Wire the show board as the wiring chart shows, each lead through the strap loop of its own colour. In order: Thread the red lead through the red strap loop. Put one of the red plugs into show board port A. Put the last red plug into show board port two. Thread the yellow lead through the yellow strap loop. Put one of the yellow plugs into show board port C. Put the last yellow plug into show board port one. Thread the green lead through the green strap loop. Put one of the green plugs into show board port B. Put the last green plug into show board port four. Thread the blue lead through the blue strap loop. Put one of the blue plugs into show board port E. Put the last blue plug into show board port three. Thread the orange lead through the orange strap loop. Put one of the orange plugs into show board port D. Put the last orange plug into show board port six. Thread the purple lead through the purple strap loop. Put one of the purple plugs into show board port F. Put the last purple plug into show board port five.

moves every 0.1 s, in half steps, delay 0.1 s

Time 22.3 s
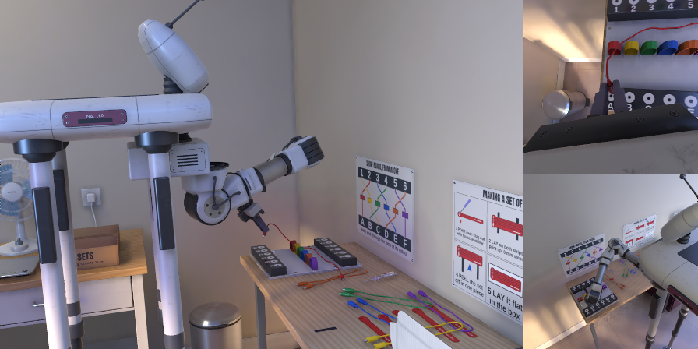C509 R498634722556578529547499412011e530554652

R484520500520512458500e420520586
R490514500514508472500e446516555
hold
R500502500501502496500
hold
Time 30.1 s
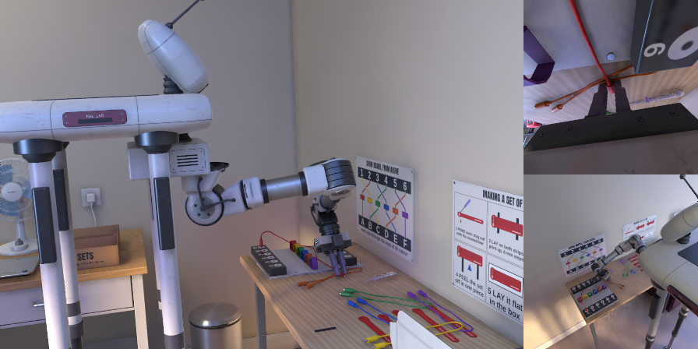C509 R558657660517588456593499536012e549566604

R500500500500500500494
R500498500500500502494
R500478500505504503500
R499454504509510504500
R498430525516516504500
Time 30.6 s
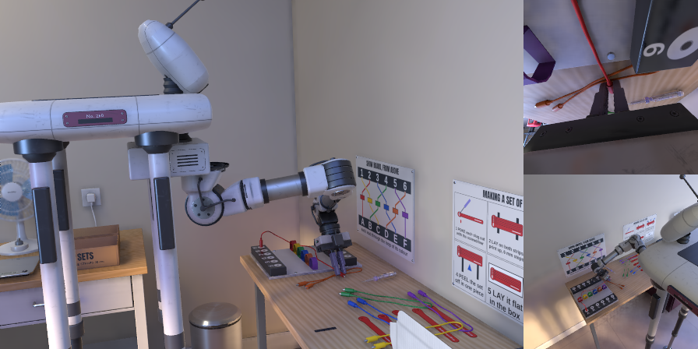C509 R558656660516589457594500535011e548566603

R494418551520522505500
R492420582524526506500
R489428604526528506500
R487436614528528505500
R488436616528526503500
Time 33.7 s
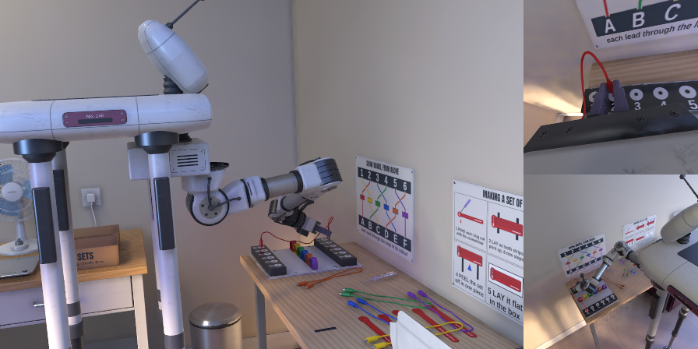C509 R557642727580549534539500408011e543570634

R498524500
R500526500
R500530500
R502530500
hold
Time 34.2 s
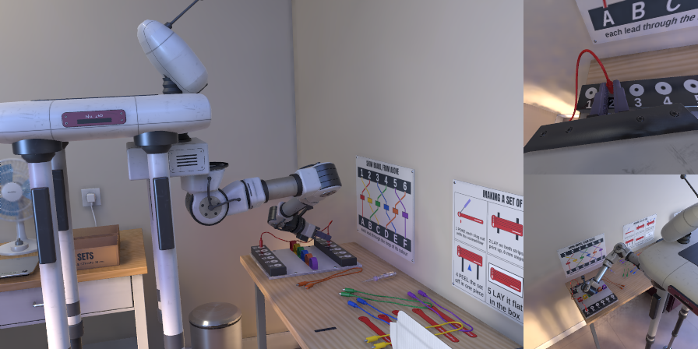C509 R557646727581547534539500408011e543574636

R500522500
hold
hold
R500516500e499496502
R500510500
R500504500
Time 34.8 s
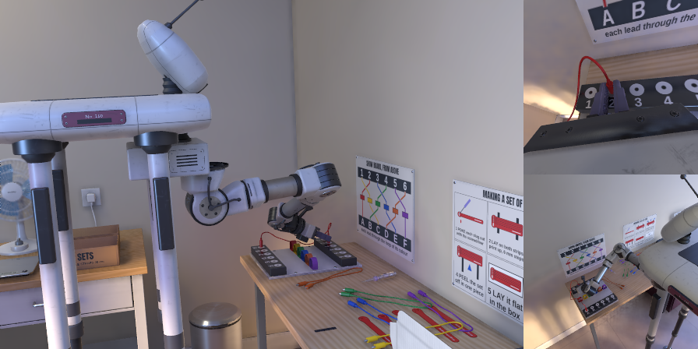C509 R557646727581547534539500408011e543574636

R500498500
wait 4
R500498500500500500510
hold
hold
hold
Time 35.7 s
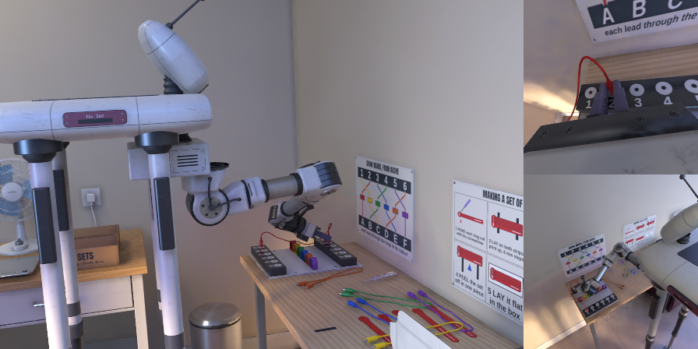C509 R557646727580549534539500408011e543572636

hold
hold
R490496494
R472484486
R461466483497500505500
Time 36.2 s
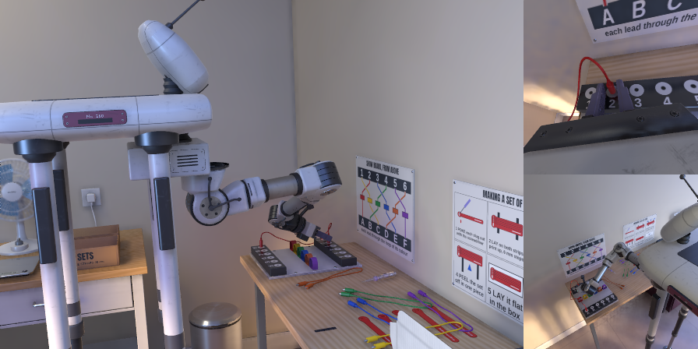C509 R557645727580549534539500408021e543572635

R461450485492500516500
R475438482486498528500
R490430476483492537500e509436436
R503440454483482537500e513436402
R510462423485468531500
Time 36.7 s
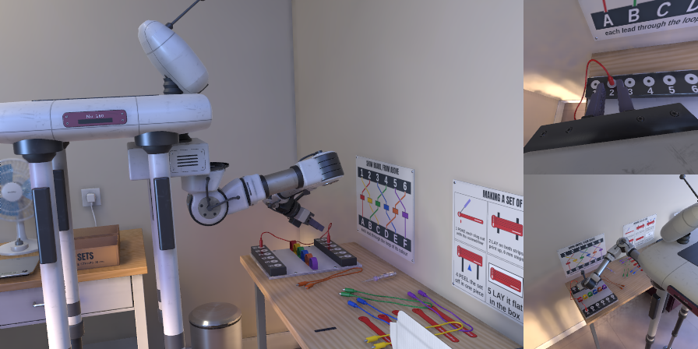C509 R549633722570564531541500409021e544562628

R515486397486458520500
R519498386489452513500
R520504382490450511500e485498318
R519506378490448511500e469506320
R518506376488448509500e453498337
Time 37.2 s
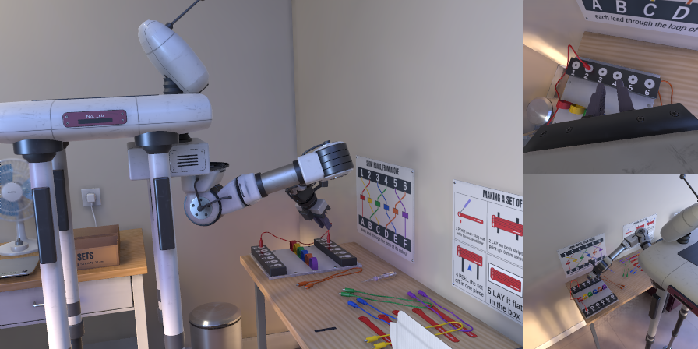C509 R552628698545579542569499428021e545554589

R518506376487448507500e438478359
R520506375487446507500e432482375
R522504373487446505500e436528378
R522504373487446505500e443564388
R521506369484446504500e446566406
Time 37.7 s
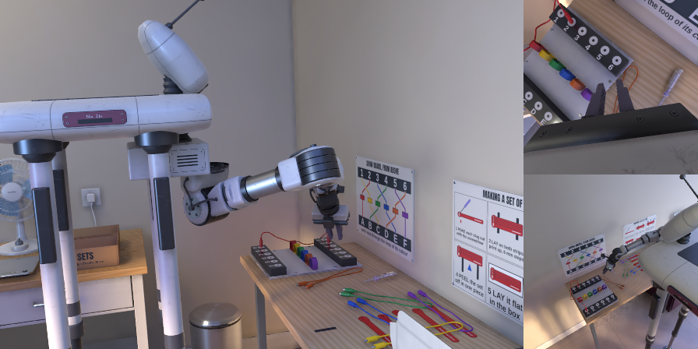C509 R557629667518586548594499466021e530554553

R520508367482444502500
R520506365482444500500
R520508365484444500500
R520508365483444498500
R520508365483444496500
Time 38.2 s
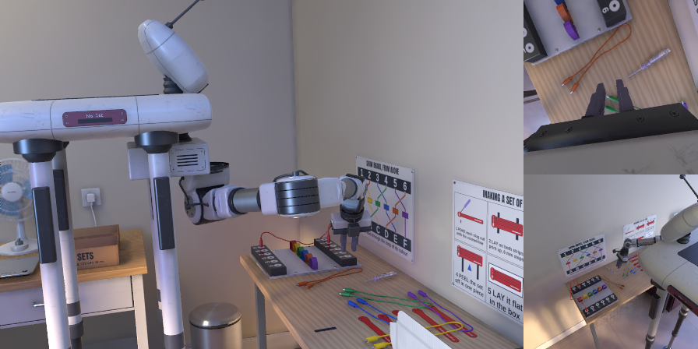C509 R561630634496592539599499513021e517565534

R520506365483444496500
R521506363482444494500
R521508363484444492500
R521508363485444491500
R519506363485444489500
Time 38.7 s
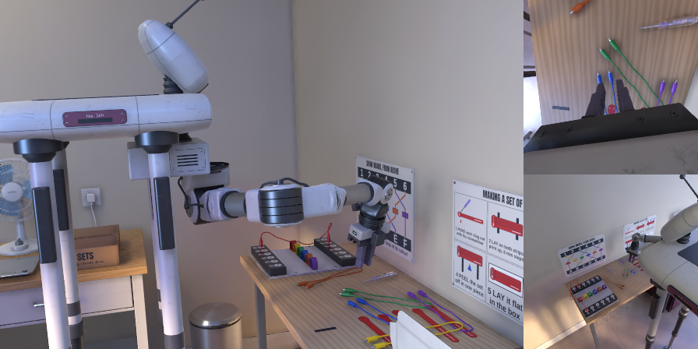C509 R566631601486596523582498558021e507567527

R519506363485444489500
R521506363486444487500
R522510365488444486500
R519516370490444486500
R518528382492444485500
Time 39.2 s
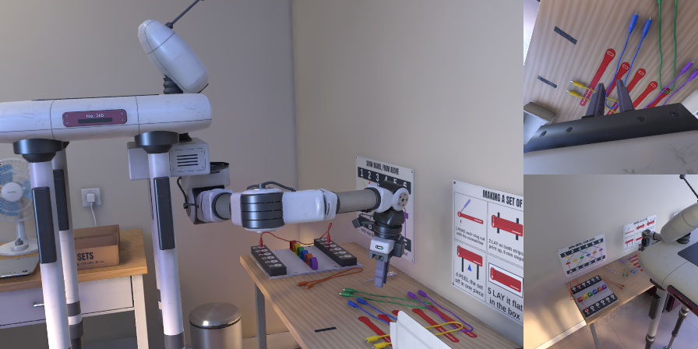C509 R571633567489599507545499589021e497568521

R516548399494446485500
R512558425497452486500
R507554453498464490500
R504540476499478494500
R501520489499490496500
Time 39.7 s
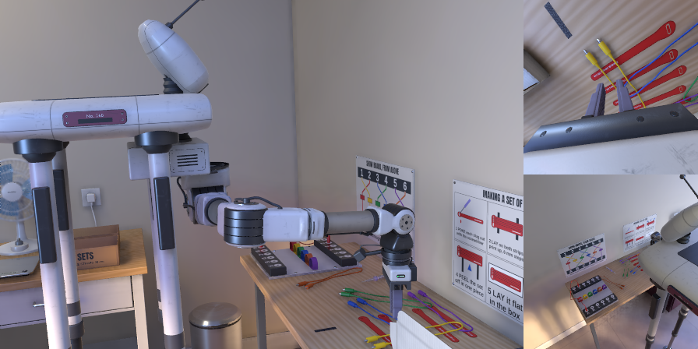C509 R573643545499600501504499600021e488575517

hold
hold
hold
R507520502498500500495
R513542503
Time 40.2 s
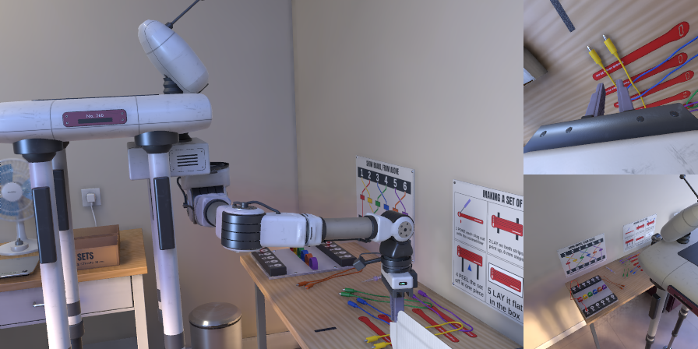C509 R574646543500600500500500600021e487577517

R517556502
R515554500
R509544502
R502534500
R500518500
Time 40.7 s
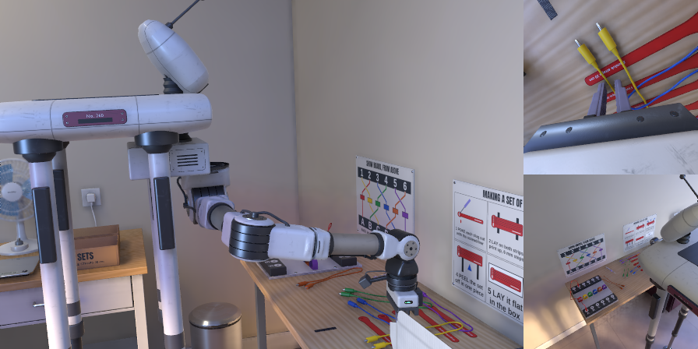C509 R577658544500600500499500600016e492582518

hold
R500506500
hold
hold
R500506500500500500484
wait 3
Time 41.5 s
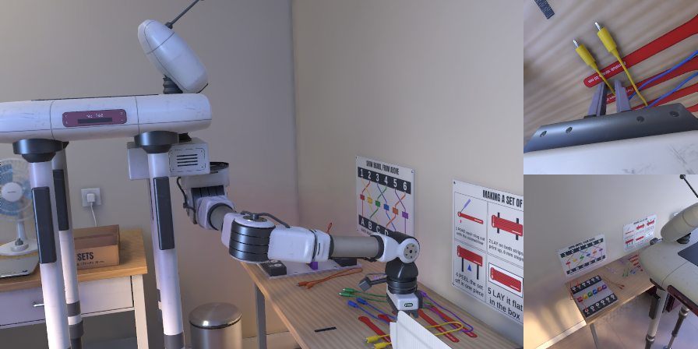C509 R577659544500600500499500600009e492583518

hold
hold
R500494500
R500470500
R498432500499500496500
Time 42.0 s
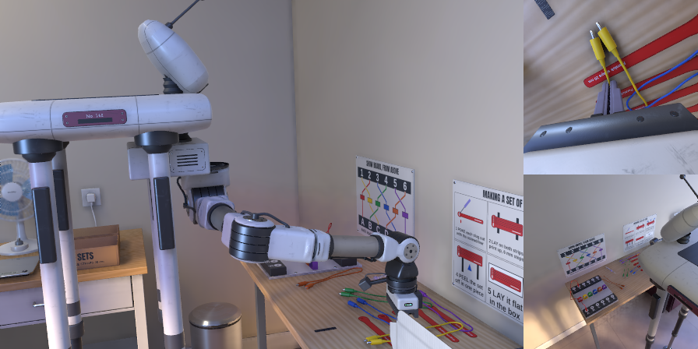C509 R577658544500600500499500600002e492583518

R495398505499500494500
R492380508496500491500
R491372513496498491500
R488368511495498489500
R489366513495498489500
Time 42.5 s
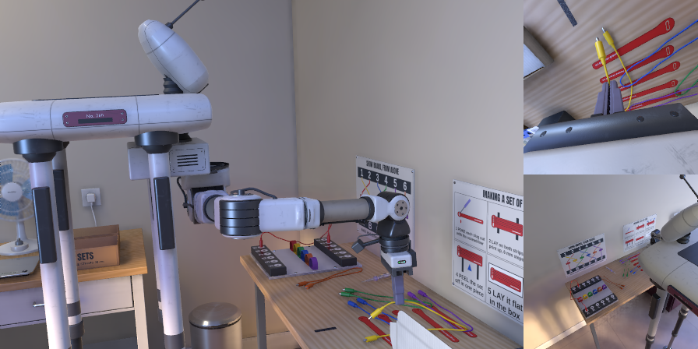C509 R575631546507600497499503600002e487570517

R488368511495500487500
R491368513495500487500
R491370513495498489500
R491368513495498489500
R489368513493500487500e490464511
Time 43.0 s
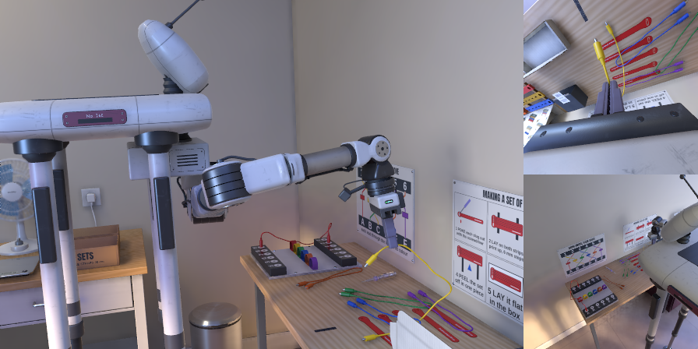C509 R573598549518598492498508600002e480553519

R488368511493500487500e496474509
R491370513495498487500e499468513
R491368513495498489500e510472514
R491370513495500489500e516476515
R490376511493500489500e527484516
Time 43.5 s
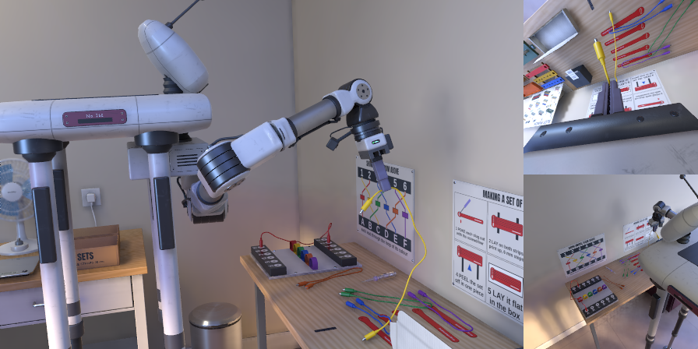C509 R570564552528595488499513599002e479544522

R492394508493500489500e529486516
R494424508496500493500e530498511
R499456504499500494500e524502506
R500482502
hold
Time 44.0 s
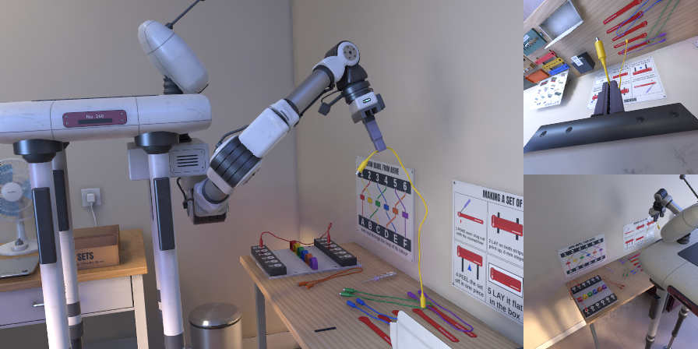C509 R569544554535592485500516599002e485542525

hold
hold
hold
hold
hold
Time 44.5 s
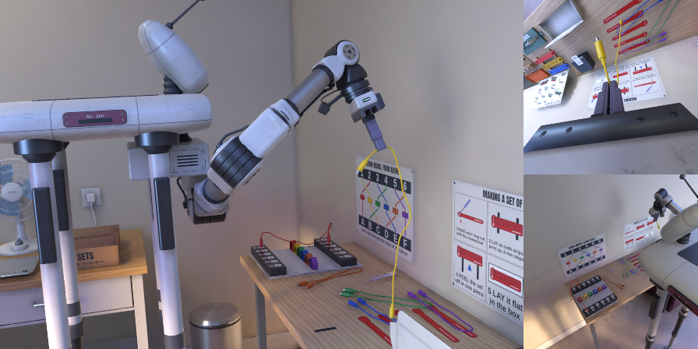C509 R569544554535592485500516599002e485542525

hold
hold
hold
hold
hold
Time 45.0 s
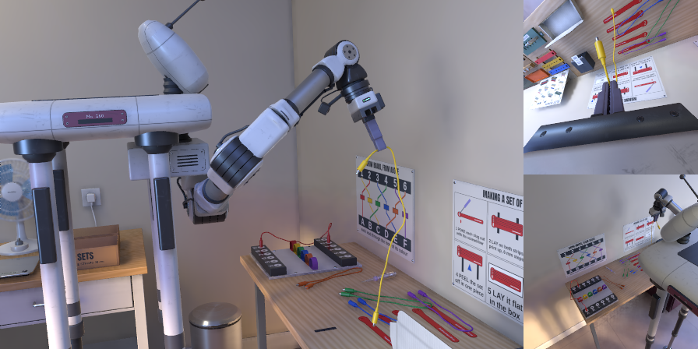C509 R569544554535592485500516599002e485542525

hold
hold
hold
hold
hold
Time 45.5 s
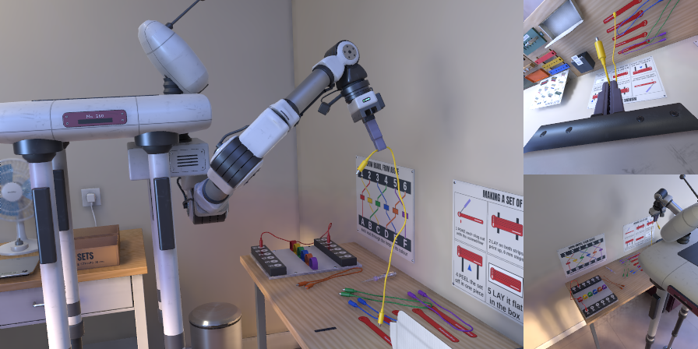C509 R569544554535592485500516599002e485542525

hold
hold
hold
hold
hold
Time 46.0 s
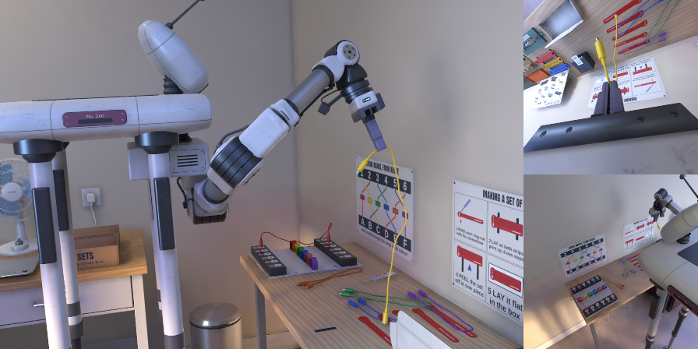C509 R569544554535592485500516599002e485542525

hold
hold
R484500518500498502500
R467500539504498501500
R445500567506498500500
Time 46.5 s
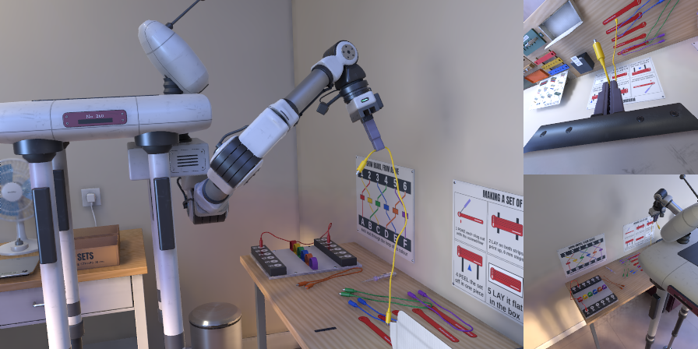C509 R567544556535593485499516599002e485542525

R429502586510496500500
R418502601511496501500
R415500604513496501500
R415500606513496501500
R415502606513494501500e512494507
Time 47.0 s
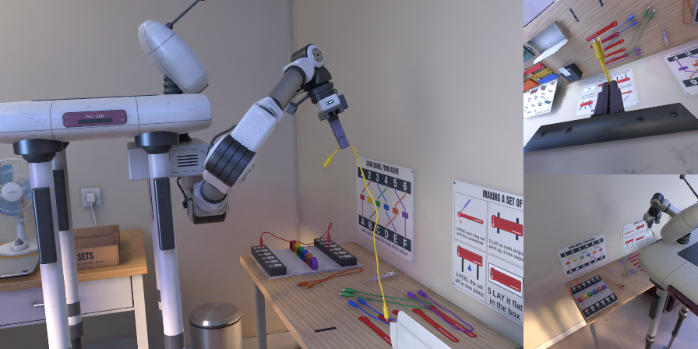C509 R549544579536593494497508600002e482541524

R415502606513494501500e534498512
R415502606513494501500e552500518
R415502606513496501500e554490526
R418504607513496501500e560484534
R431514612511494503500e563474546
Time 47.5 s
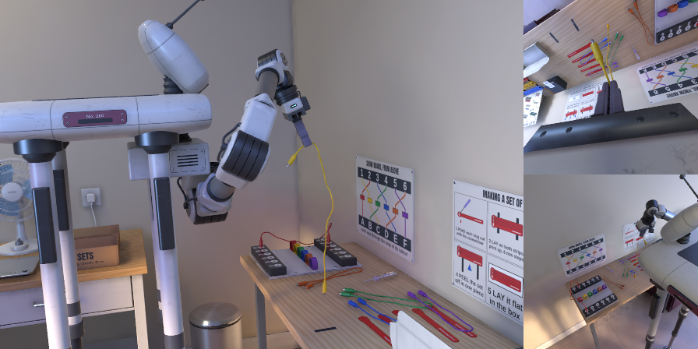C509 R528544605537593504493498600002e490540528

R449530616508494506500e570470557
R475550615503494512500e567466564
R497562612501494514500e574474572
R518572607498494517500e572482575
R530576602498494517500e591506582
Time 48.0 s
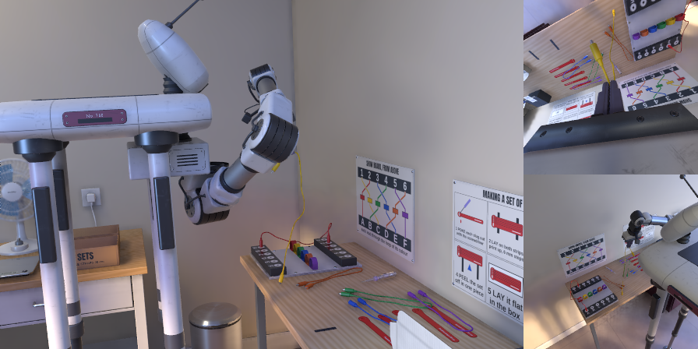C509 R520554633529595509489494599001e506532542

R537578598496494516500e599524591
R537578598496494516500e603540598
R535580598496496516500e584534596
R535578598496496516500e571532594
R537578598498494515500e572554597
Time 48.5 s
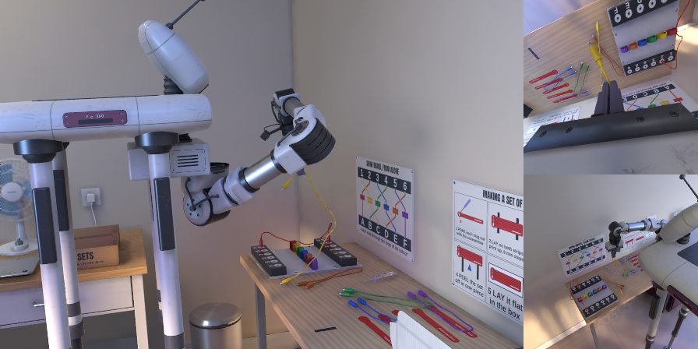C509 R529574657515599505485497599002e529537564

R537578598498494515500e567562601
R537580600496496517500
R535580598496496516500
R535578598496494516500
R536580596496494516500e520536598
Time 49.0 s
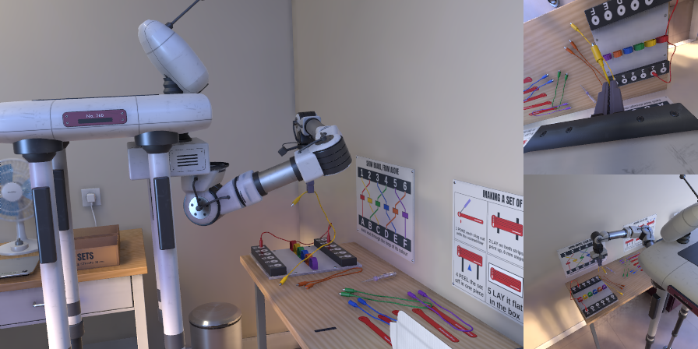C509 R538594681501600502482499598002e543549589

R537580598496496516500e514536597
R537578598498496515500
R535578598498496515500
R536580596496496516500
R533582591495496514500
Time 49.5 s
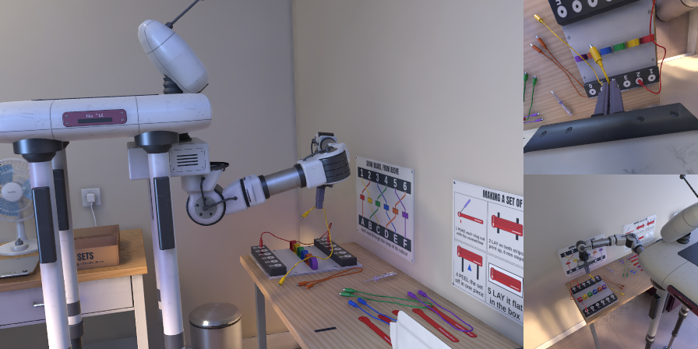C509 R547613705486599497478500598001e547560614

R527586584497496513500
R519588569499496511500
R514588554500498506500
R507574537499500504500
R502556524
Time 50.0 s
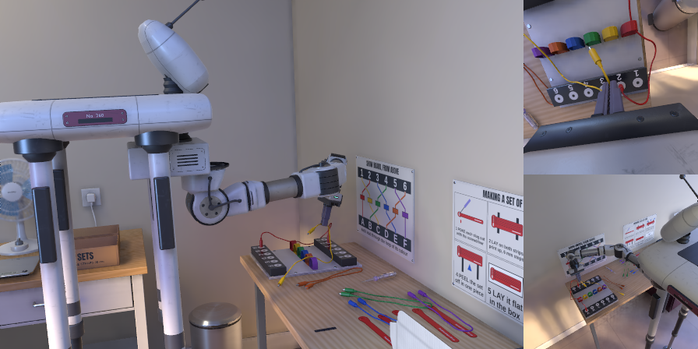C509 R552634722477597494475500597001e543574637

R501530512
R501512504
hold
hold
hold
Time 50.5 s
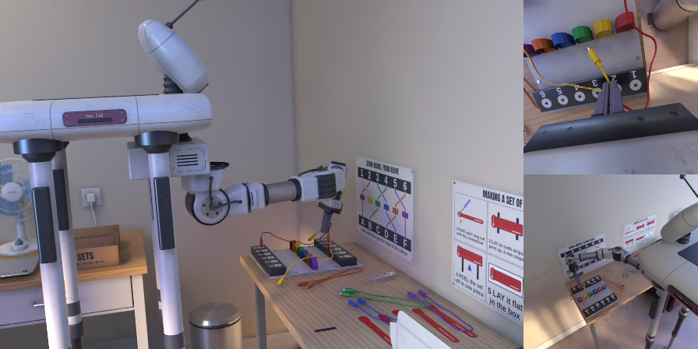C509 R552640724476597494475500597001e541578641

hold
hold
hold
hold
hold
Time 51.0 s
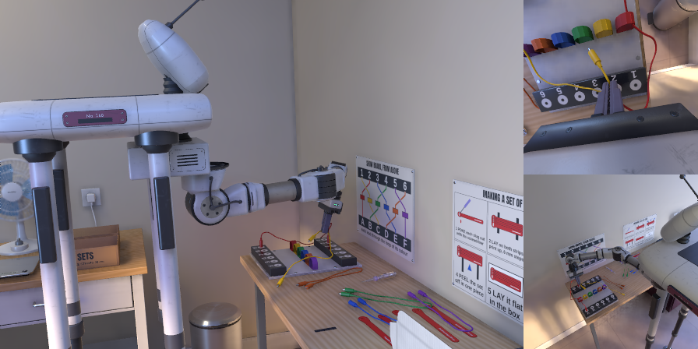C509 R552640724476597494476500597001e541578641

hold
hold
hold
hold
hold
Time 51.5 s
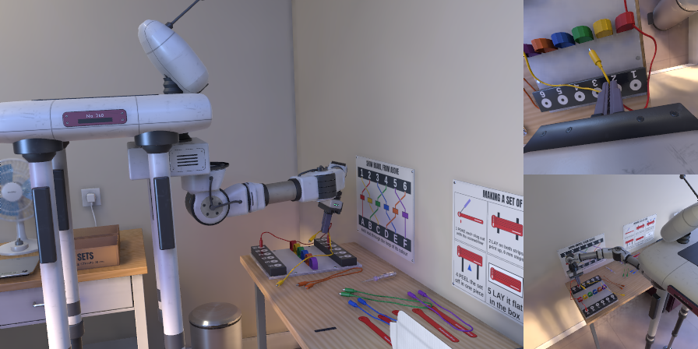C509 R552640724476597494476500597001e541578641

hold
hold
hold
hold
R498502500500502500500
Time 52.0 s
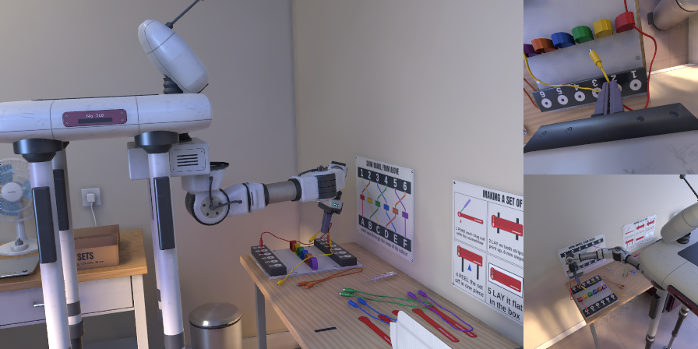C509 R552640724476597494476500597001e541578641

R494510500500518500500
R487522499500536500500
R481534497500548500500
R474538496500550500500
R469536493501536498500
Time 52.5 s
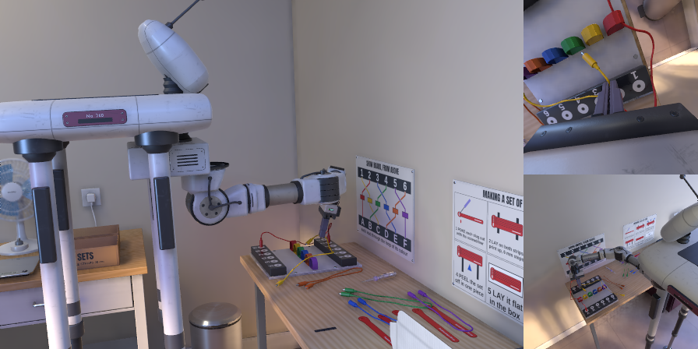C509 R549644724476597500500500600001e543580637

R467532494501518496500
R467526492500504494500
R467522492499500494500
R467518490498500492500
R467514492500500490500
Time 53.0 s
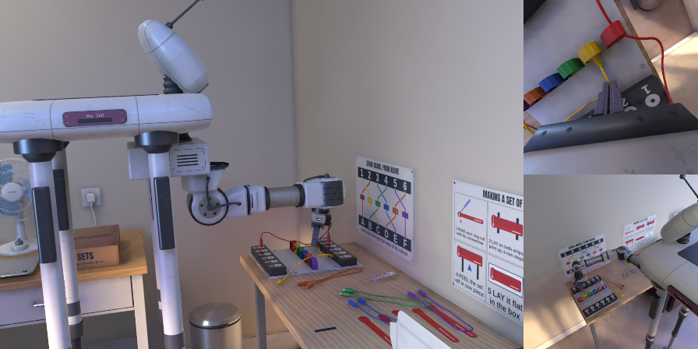C509 R541652722480598502512500599001e545582631

R469512491500500490500
R469510491498500492500
R471508493498500492500
R473506492498500492500
R484504496
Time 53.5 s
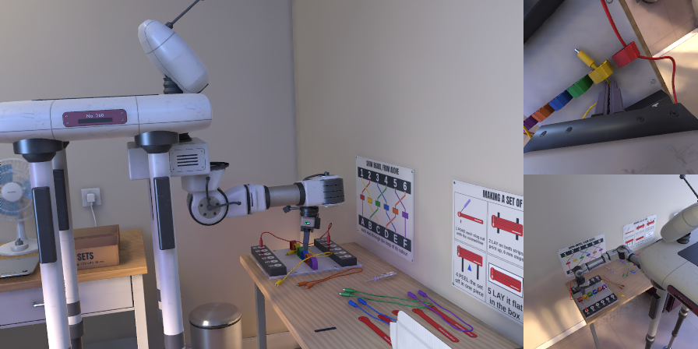C509 R533654720488599501513500599001e545581630

R493502498
hold
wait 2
R500500500502500500519
hold
hold
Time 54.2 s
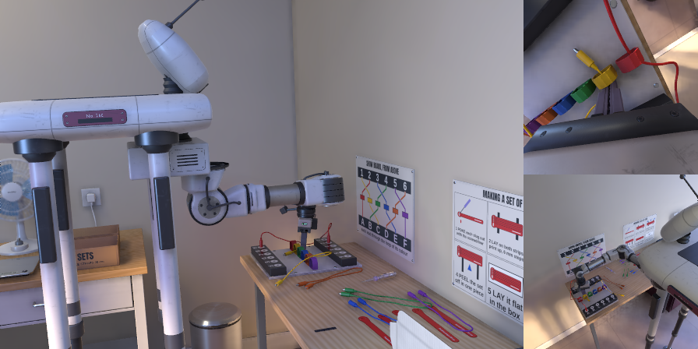C509 R532655719490599501513500599001e545580630

hold
hold
hold
R498492492
R498476492
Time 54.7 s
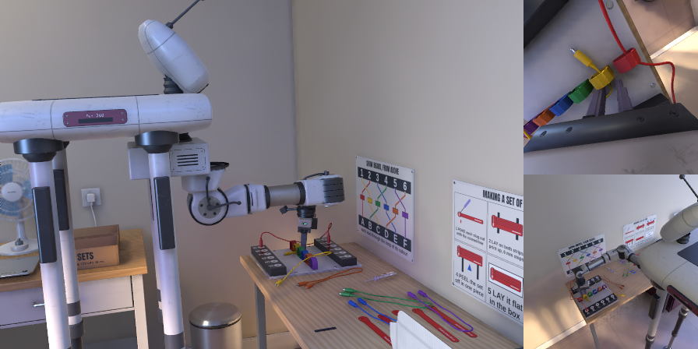C509 R532655721490599503513498599019e545580630

R498452492496498501500
R496428493
R494426493
R498446499
R500472500498500500500
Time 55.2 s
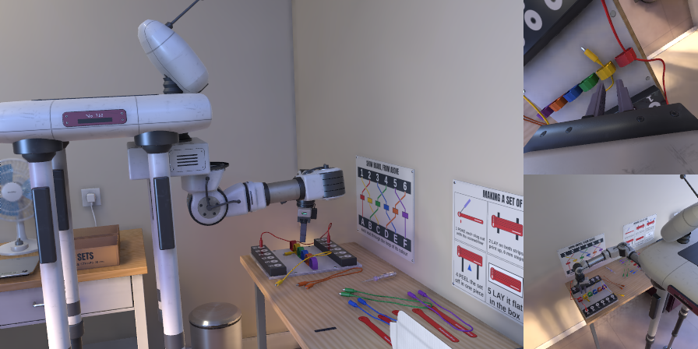C509 R532643719490600502512499599020e546574629

hold
hold
R500500500
hold
R500500500500504500500
